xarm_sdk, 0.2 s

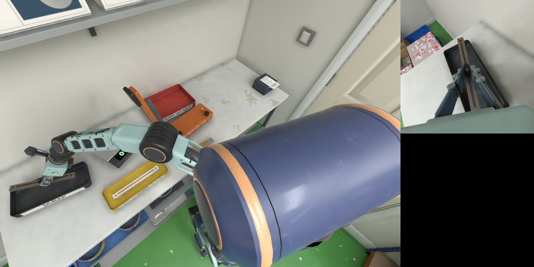R 376 740 110, 3 66 -75, 100 -5 0, 21. Base. Camera -70 270 873, 52 -23 -82, -32 -94 6
arm.set_servo_cartesian([376.2, 739.5, 110.0, 180.0, -41.0, 87.3])
arm.set_gripper_position(131)
base.move(0.0, 0.0, 0.0)

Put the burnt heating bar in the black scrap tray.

arm.set_servo_cartesian([376.2, 739.6, 92.0, 180.0, -41.1, 87.3])
arm.set_gripper_position(83)
base.move(0.1, -0.1, 0.0)
